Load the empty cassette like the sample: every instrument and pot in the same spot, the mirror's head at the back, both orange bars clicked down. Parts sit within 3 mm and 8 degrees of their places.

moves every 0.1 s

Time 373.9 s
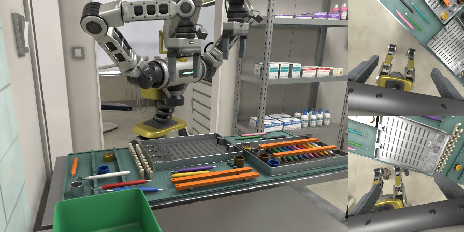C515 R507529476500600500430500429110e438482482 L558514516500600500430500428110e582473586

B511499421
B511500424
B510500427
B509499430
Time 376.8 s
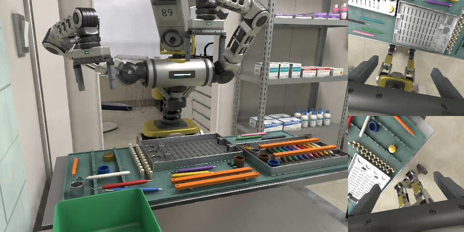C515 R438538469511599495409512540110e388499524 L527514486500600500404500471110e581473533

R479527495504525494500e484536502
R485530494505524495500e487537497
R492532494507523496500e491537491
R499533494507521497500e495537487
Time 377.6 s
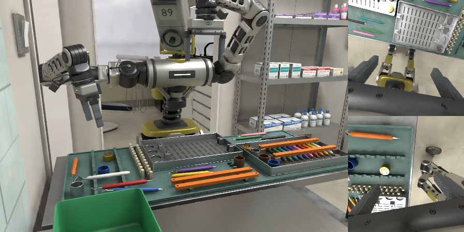C515 R438564463519598504449506586110e383530514 L527514486500600500404500471110e581473533

R523522492504511504500e512520473 Le501498499
R524518493502510505500e513513473
R524513492501508506500e513508474
R522511493500506506500e515505475
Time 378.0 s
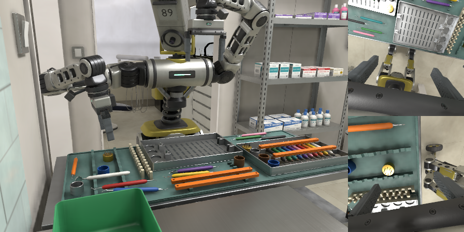C515 R448571460513599505460500592110e388537502 L527514486500600500404500471110e581473533

R519508494499506506500e515503478
R517506495498505506500e514502481
R514504495498504506500e513499483
R511503496498503505500e510498487
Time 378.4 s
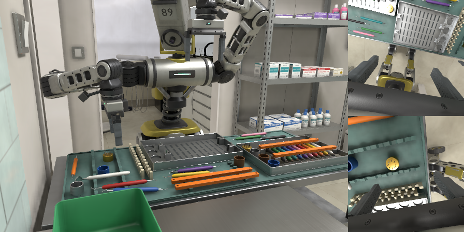C515 R456574457503600502468499595110e395537494 L527514486500600500404500471110e581473533

R508502497498502503500e506498492
R505501498498502502500e504498495
R503500499
hold
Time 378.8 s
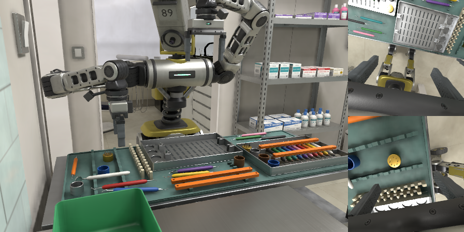C515 R458574456500600500470500595110e397537491 L527514486500600500404500471110e581473533

hold
R509501494500500500460 L505507501500497500460
R520503487500500500460 L512515502500493500460
R535509478500499500460 L524526503500486500460
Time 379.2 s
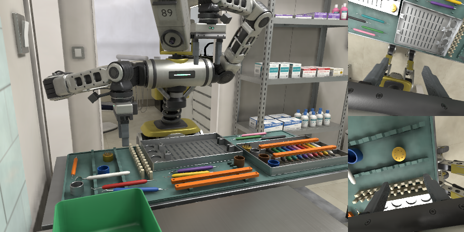C515 R464575452500600500470500595069e401538487 L531519487500600500407500463065e584474533

R544514473500500500480 L533535505500479500460e529504514
R539513477 L540540507500475500466e532505518
R526509484 L543541508500472500500e533508520
R513505492499499500500 L545542509500471500500e531511520
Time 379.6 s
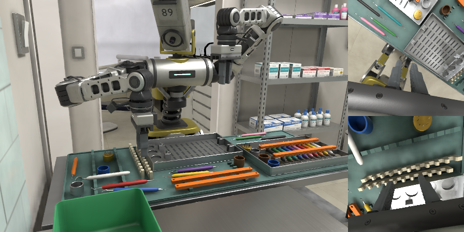C515 R478580443500600501470499595050e415540476 L548537490500600500428500430018e597477540

L545542509500471500500e529513520
L545542509500471500500e533521516
L545542508500471500500e535527514
L546542508500471500500e536536513
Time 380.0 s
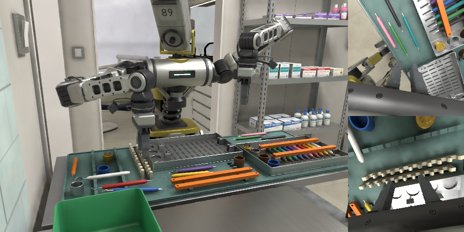C515 R478580443500600500469500595050e416541476 L568555493499600500465500406018e612486548

L546542508500471500500e538546514
L546542508500471500500e534549517
L545542508500472499500e527545520
L541539508500474499500e520541520
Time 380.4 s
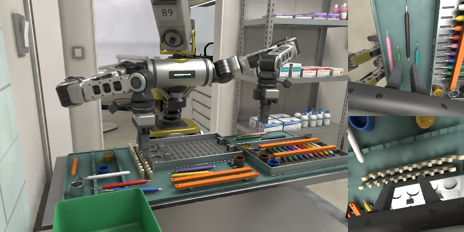C515 R478581443500600500469500595050e416541476 L588574497500600500507500400018e627506555

L535535506500477500500e514532518
L525526504500483500500e508522512
L515515503500490499500e505515508
L507506501500496499500e502510502
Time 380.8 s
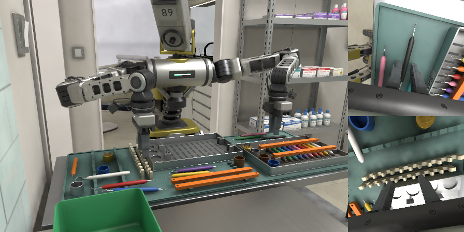C515 R478580443500600500469500595050e416541476 L598584499500600500529500404018e631517561

L502502500e501503501
hold
hold
R500506499500501500500
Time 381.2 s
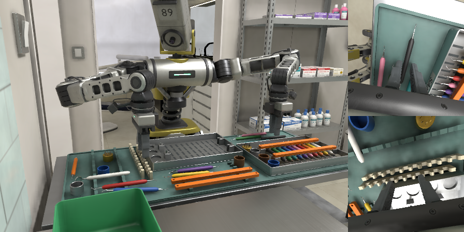C515 R478581443500600500469500595050e416541476 L598584498500600500529500404018e631518562

R500511497
R500512498501501500500
R500509499
hold
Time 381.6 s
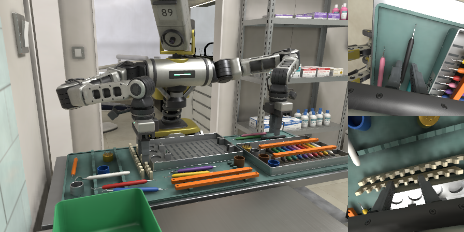C515 R478585442500600501471499596050e416542476 L598584498500600500529500404018e631518562

R499501500
hold
R500500500
R500500500500500500460
R500500500500500500460
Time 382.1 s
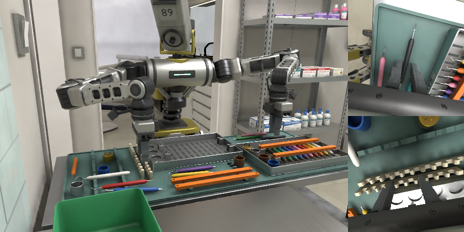C515 R478585442500600501471499596048e416542476 L598584498500600500529500404018e631518562

R500500500500500500460
R500500500500500500490
R500498500500500500490
R500489500500500500490
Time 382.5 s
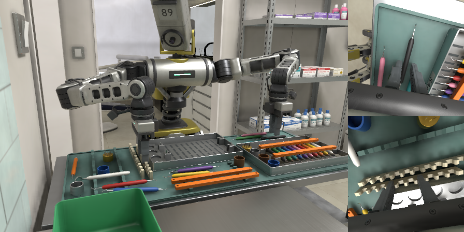C515 R478584442500600501471499596047e416542476 L598584498500600500529500404018e631518562

R501479500
R504472503500504500500
R509470507501509501500e507477494
R519480514504520502500e512474492
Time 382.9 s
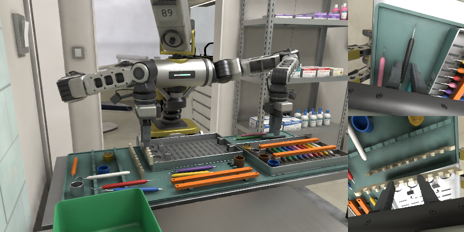C515 R481573444499600502481498598047e418536474 L598584498500600500529500404018e631518562

R528492521505532502500e518483490
R533500526506538503500e523486490 Le500499500
R535501528506540504500e526491490
R536499528505541506500e530495490
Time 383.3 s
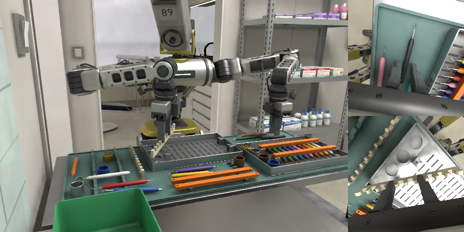C515 R496572455497599511537490592047e427530470 L598584498500600500529500404018e631518561

R536500528505541507500e532495491
R536500528505541507500
R535499528505540508500
R532501525505537508500
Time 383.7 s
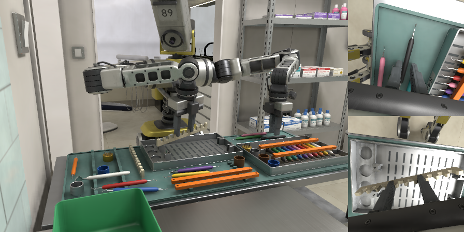C515 R511572468495598521584492554047e441528466 L598584498500600500529500404018e631518562

R528503521504531508500
R518508514502520505500
R508513507501509502500
R502510502
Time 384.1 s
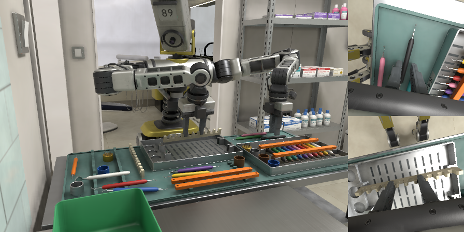C515 R518576473495596526595497531047e449529466 L598584498500600500529500404018e631518562

R500503500500501500500
hold
hold
R499500500
R499501501
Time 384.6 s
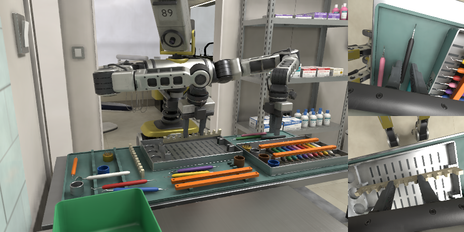C515 R518576473495597526595497531047e449529466 L598584498500600500529500404018e631518562

R499503501
R499505500
R500505499500499501500
R500503498500498502500
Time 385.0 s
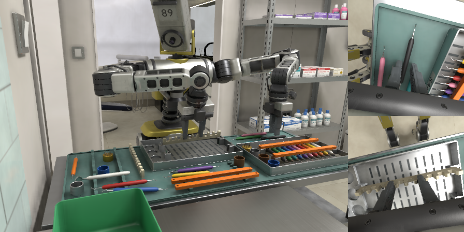C515 R518578473495597526595497531047e449530465 L598584498500600500529500404018e631518562

R499502498
R498502498499499501500
R498502498499500501500
R499502498498501501500
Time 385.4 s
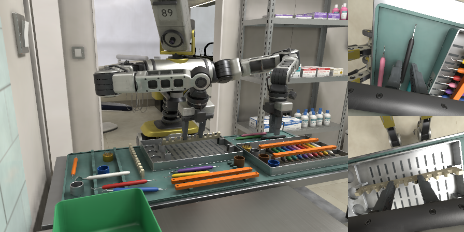C515 R517579472493596525595499531047e450530465 L598584499500600500529500404018e631518562

R501501498497501500500
R501501499495501499500
R500502501488500497500
R500504502481500494500
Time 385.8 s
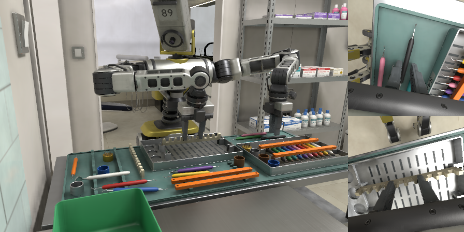C515 R517579472495599516595500530047e448529466 L598584498500600500529500404018e631518562

R500508502485500495500
R500511502492500497500
R500511501
R500508500
